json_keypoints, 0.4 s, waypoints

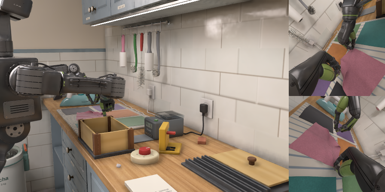R 542 109 27, 2 3 -100, 64 77 4, 0, tips 14 43 122, 17 52 124, 7 45 63, -10 43 56, -22 42 51. L 551 245 90, 3 -2 -100, -66 75 -3, 0, tips 15 -43 122, 21 -54 124, 4 -56 124, -13 -58 122, -27 -59 109. Base. Camera -303 -1184 406, 65 74 -17, 75 -66 -1
{"right": {"points": [539.4, 105.3, 147.1, 536.0, 101.2, 26.8, 548.8, 116.6, 27.6], "thumb": [13.8, 43.4, 122.2], "index": [17.1, 51.9, 123.6], "middle": [6.5, 44.8, 62.9], "ring": [-10.2, 43.1, 55.9], "little": [-22.1, 42.0, 50.9]}, "left": {"points": [548.4, 247.5, 209.7, 544.8, 252.1, 89.4, 558.0, 237.1, 90.1], "thumb": [15.0, -43.1, 121.9], "index": [20.6, -53.8, 124.5], "middle": [4.4, -55.6, 124.1], "ring": [-12.6, -57.5, 121.8], "little": [-27.4, -59.4, 109.4]}, "base": [0.0, 0.0, 0.000]}

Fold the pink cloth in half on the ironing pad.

{"right": {"points": [540.0, 104.8, 144.9, 536.5, 100.5, 24.6, 549.3, 115.8, 25.3], "thumb": [17.6, 57.4, 116.0], "index": [19.2, 37.6, 116.5], "middle": [6.5, 44.9, 62.9], "ring": [-10.7, 42.6, 55.6], "little": [-21.4, 41.1, 51.5]}, "left": {"points": [546.8, 219.3, 183.0, 542.4, 226.5, 62.6, 558.4, 207.2, 63.5], "thumb": [15.0, -37.1, 123.9], "index": [20.6, -56.8, 125.5], "middle": [4.4, -56.6, 125.1], "ring": [-12.6, -57.4, 121.8], "little": [-27.5, -59.3, 109.4]}, "base": [0.0, 0.1, 0.000]}
